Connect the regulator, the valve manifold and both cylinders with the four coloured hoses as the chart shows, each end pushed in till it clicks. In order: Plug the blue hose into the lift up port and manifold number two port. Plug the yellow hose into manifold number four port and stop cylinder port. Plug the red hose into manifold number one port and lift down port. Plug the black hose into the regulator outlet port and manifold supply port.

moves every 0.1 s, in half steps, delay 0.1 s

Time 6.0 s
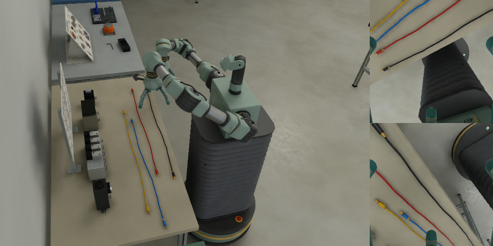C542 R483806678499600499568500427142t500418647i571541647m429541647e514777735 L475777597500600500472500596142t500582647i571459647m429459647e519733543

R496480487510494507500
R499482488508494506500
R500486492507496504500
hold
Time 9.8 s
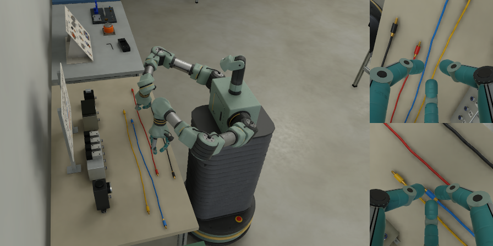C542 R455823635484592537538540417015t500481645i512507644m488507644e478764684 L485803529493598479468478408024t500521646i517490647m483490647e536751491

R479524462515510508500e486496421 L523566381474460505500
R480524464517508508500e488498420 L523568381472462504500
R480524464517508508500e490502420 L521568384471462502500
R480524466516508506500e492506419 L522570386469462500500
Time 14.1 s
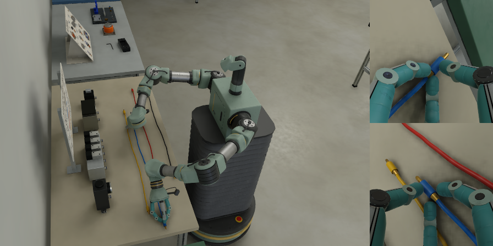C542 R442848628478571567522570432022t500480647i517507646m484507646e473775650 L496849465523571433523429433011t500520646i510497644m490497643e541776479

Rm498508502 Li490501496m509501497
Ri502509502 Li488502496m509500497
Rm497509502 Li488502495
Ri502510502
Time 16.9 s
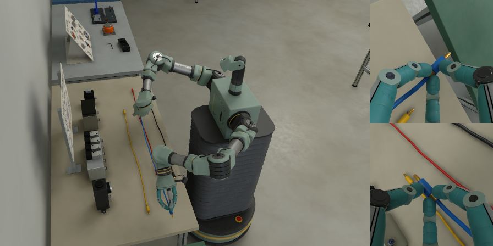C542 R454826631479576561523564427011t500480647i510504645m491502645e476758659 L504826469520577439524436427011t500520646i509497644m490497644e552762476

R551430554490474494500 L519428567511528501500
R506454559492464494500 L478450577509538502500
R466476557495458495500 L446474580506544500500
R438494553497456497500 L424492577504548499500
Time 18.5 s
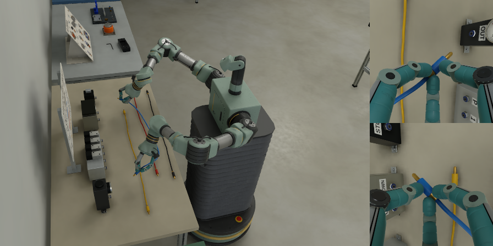C542 R427822649445582518578557474011t500480647i511504645m491502645e487760702 L463822519465582454449442436011t500520646i509497644m490497644e531759493

R457520464500452506500 L417520604497550505500
R462520453500454506500 L418522608497550505500
R466520445500454506500 L418522608498550507500
R469522440500456508500 L418524608498548507500
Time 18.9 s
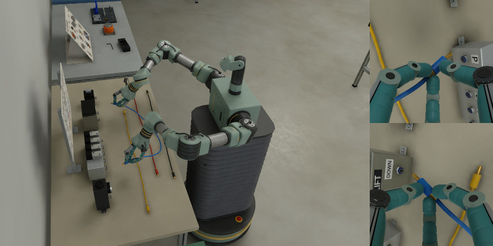C542 R419826643440580503580560495011t500480647i511504645m492502645e486765704 L449826537452580465435440453011t500520646i509497644m490497644e521764501

R469524440500458508500 L421524603498546507500
R474524445500464506500e484524480 L433524587498538507500
R477522455500472506500 L447524569498530507500
R481524462500478506500 L458526549499522504500
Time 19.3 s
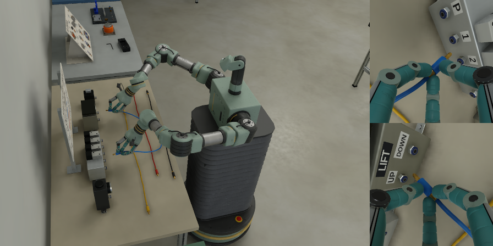C542 R414831634438578489577562513011t500480647i511504645m492502644e484770701 L437830553442578476428437471011t500520646i509497644m490497644e514770511

R483530468499482504500 L465530537499518504500
R484530473499488504500 L470532525499514504500
R488530479499492502500 L478530517
R492518486499496502500 L486520508
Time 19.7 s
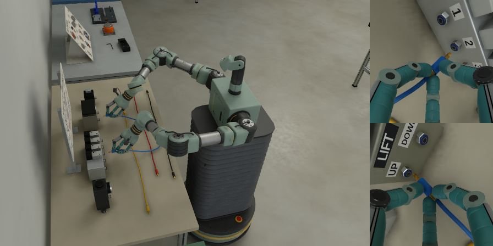C542 R411836629438577484574564520011t500480647i511504645m492502644e482773699 L430835560438577482426436479011t500520646i509497644m490497644e510775516

hold
hold
hold
hold
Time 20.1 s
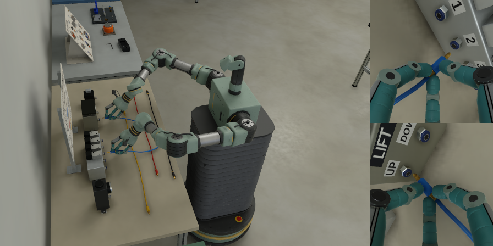C542 R410838628438576482573565521011t500480647i511504645m492502644e481775697 L429838560438576482427435479011t500520646i509497644m490497644e510778517

hold
hold
R503496497 L505496495
hold
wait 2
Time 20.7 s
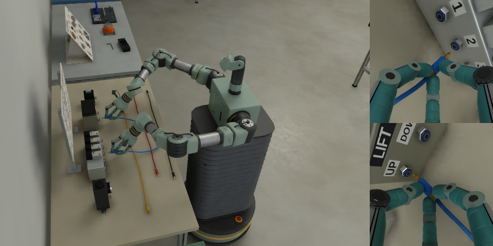C542 R410838627438576482573565520011t500480647i511504645m492502644e481775697 L429838560438576482427435479011t500520646i509497644m490497644e510778517

R503496497
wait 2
R498498494501492498500 L496500495
R493498490502486493500 L490500493501500498500
R489498489502486493500 L485500492
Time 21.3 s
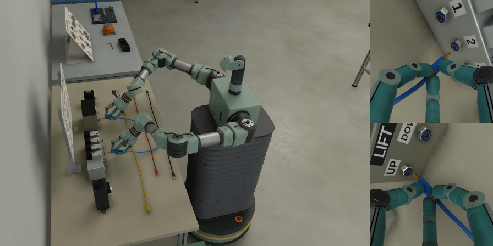C542 R410838627438576482573565521011t500480647i511504645m492502644e481775697 L429838560438576482427435479011t500520646i509497644m490497644e510778517

R487498489501490496500 L485500492
R487498491 L486498494
R488496493 L488496493
R488494495 L486494494
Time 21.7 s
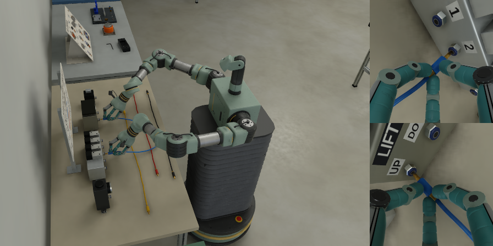C542 R407838625442578479574562526011t500480647i511504645m492502644e480775695 L426838559439577483426436479011t500520646i509497644m490497644e509779518

R486492496 L485494492
R486492494 L483494490
R483492492 L483494490
R483494492 L481496491
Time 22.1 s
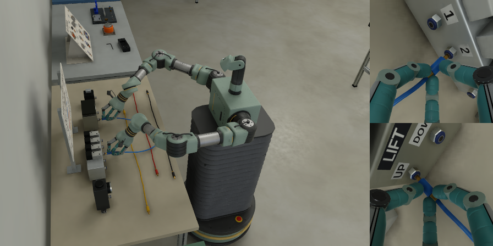C542 R405837625442578478574562526011t500480647i511505646m492502645e479776694 L424838558439577483426436479012t500520646i508495645m490495645e509779519

R483496492 L481498491
R488498495
Ri491495495
Li489507494m510506495
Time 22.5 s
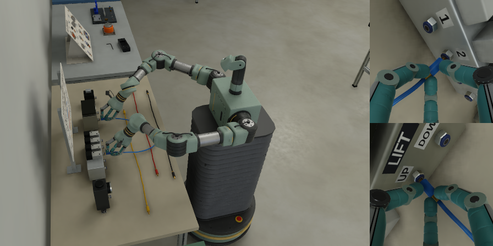C542 R404837624442579478574562527012t500480647i510507646m492504645e479776692 L422837558439577483425437479013t500520646i508493645m490493645e508780520

hold
hold
R486498496 L485496490
R479496493 L478496488
R473494493 L471494485
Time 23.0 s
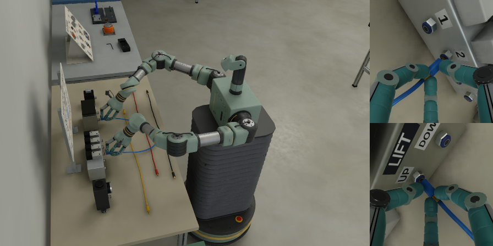C542 R403837624442579478574562526012t500480647i511508646m492505645e479776692 L422837558439578483425437479014t500520646i508493645m490492645e508780520

R468494490 L467494484
R466494489 L464496483
R464496489 L462498482
R468496490 L461500480
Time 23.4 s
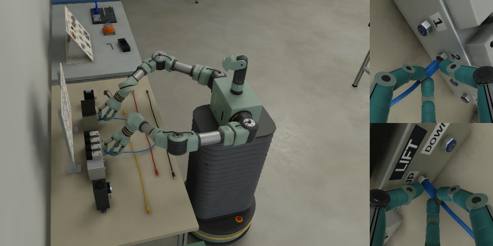C542 R401836624443579479574561526016t500480647i510511646m492509645e478776689 L421836557440578483425438479019t500520646i508487645m490487646e508780522

R468498490 L461502480
hold
R473500493 L468504482
R486506496 L480508487
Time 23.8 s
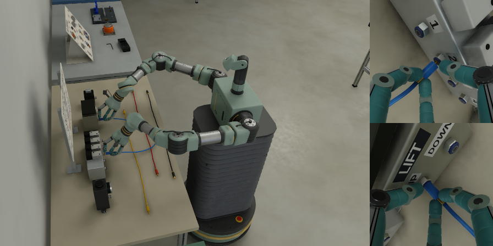C542 R400836624443579479575561526019t500480647i510515646m491512646e477776688 L420836557440579484424438479023t500520646i508483645m490484646e507781523

R500510500e506492513 L494510493
R511512503e508494521 L505512496
R518512505 L510512499
R514508504 L508508498
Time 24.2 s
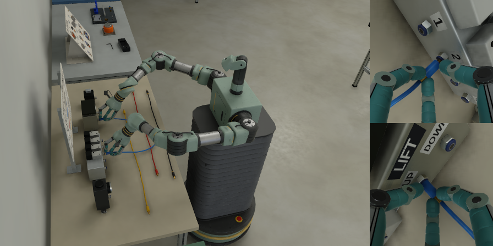C542 R402837624442579478574562527013t500479647i511509646m492506645e478776690 L421837558440578483425438479017t500520646i508489645m490490645e508780521

Ri491496496m509496496 L503504497
R506500500m509499496
Ri491500497m509501497 L498500494499500502500i489506495m510504496
Ri490499496 L496498495i489505495m510503496
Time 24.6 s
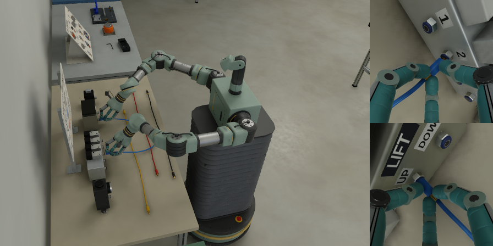C542 R403838624442578478574562527011t500480647i511504645m492501644e478776692 L422838558439578483425437479012t500520646i508494644m490495645e508780520

Ri489498495
Ri488498495 L494496493
L487490491
L482486486
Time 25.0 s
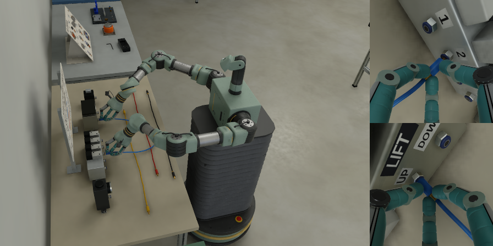C542 R403838624441578478573562526010t500480647i510504646m492501645e479775692 L422838558439577483425437479012t500520646i508494645m489495645e508780520

L477484484
L472484483
L470486481
L470488481
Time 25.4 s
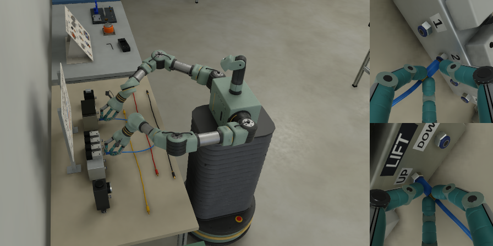C542 R403838624441578478573563526010t500480647i510503646m491501645e479776692 L420836557440578483425437479017t500520646i508489646m489489646e508779521

L475492484
hold
L477496486
L485498490
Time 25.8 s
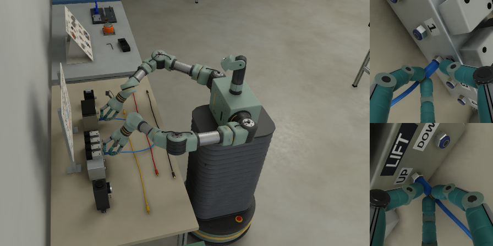C542 R403838625441578478573563526010t500480647i510503646m491501645e479776692 L419835557440578483424438479021t500520646i508485646m489485646e508779521

L496504493
L508508498
L517512501
L517510501
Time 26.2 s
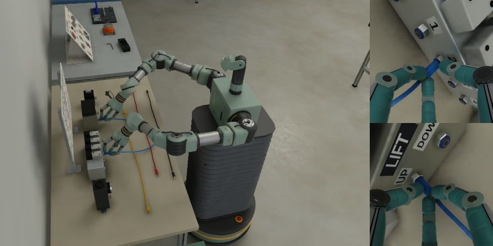C542 R403838624441578478573562526010t500480647i510503646m491501645e479776692 L420836557440578483425437479016t500520646i508490646m489490646e508780521

hold
Li490504495m510503496
Li490502495m510500496
L504498499
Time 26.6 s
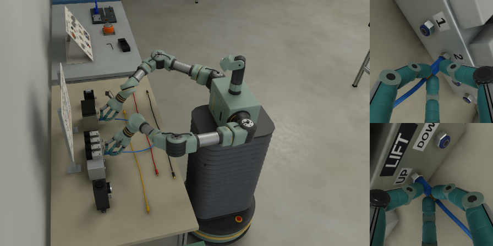C542 R403838624442578478574562526010t500480647i510504646m491501645e479775692 L421837557439577483426436479011t500520646i508496645m489496646e508780519

hold
Ri507507501m491509502 Li508495501m493494501
R504496499i510508501m489512502 Li512492502m492493501
Ri511509501m488513502 L506496498i514492502m491492501
R506492500i506504501m493506501 L506492500i508496502m495496501
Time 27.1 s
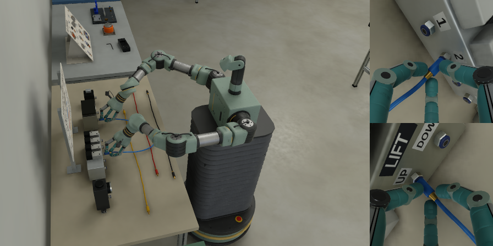C542 R403838624442578478574562526021t500480647i516509646m485509646e479775692 L421837557439577483426436479021t500520646i515491646m484491646e508780519

R509486502i501500500m499500500 L509486502i501500500m499500500
R518466503i498499500m502498500 L518466503m501501500
R526446505500504500500 L528448503500498500500i497501500
R536438509500514500500 L541438491500488500500m501501500
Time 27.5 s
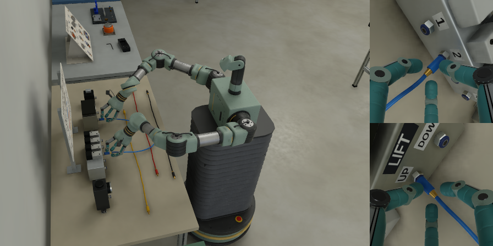C542 R404836625442578478574562526026t500479647i518511647m482511647e479774693 L423835558439577483426436479026t500520646i519489647m482489647e509778519

R538442510501526502500i499499500m501499500 L551444473500474500500
R537462513502538501500 L555460458500462500500
R534478511502546499500 L554476447500456500500
R529490508500550500500 L552490440500452500500
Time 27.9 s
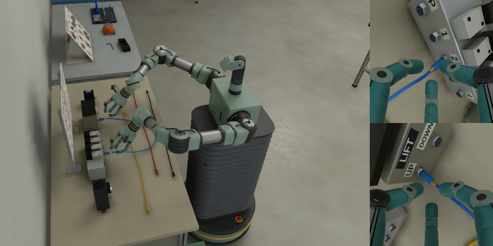C542 R410828627439578487576563516024t500479647i517510647m483510647e481769695 L430827553441577474430436469025t500520646i517490647m482490646e511771516

R527498509500552500500 L549498436500450500500
R526500509501552502500 L549500436500450500500
R526500509501552502500 L549500438500450500500
R524500510502552501500 L549500438500450500500
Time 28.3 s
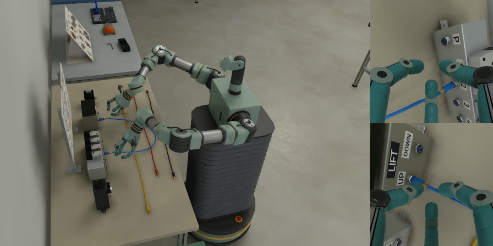C542 R414828629438578505578563493024t500479647i517510647m483510647e480765690 L438826543450577460441436451025t500520646i517490647m482490646e513767514

R523500508502552501500e487482439 L549500436500450500500
R523500508502552501500 L547500437500450500500
R524500510501552502500 L547500437499450498500
R526502509500552500500 L547500437498450499500
